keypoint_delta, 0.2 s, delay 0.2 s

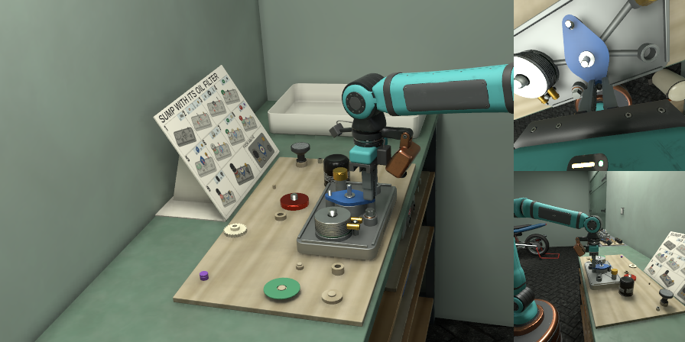R 186 699 1389, 0 100 0, 49 0 87, 12. Camera 788, -4 41 91, 100 10 0

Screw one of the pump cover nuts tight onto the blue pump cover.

R500500500505500482495500518
